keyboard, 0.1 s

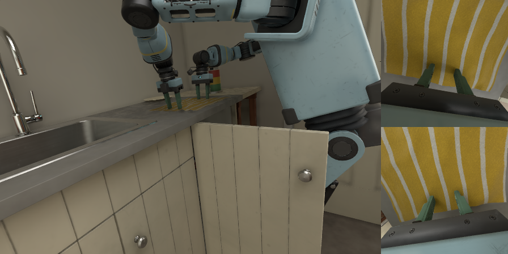R 53 140 1106, -6 99 -8, -81 0 59, 48. L -90 139 895, 8 99 12, 83 0 -56, 48. Base. Camera 1064, -3 26 96, 99 12 0

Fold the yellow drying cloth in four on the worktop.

L> q1
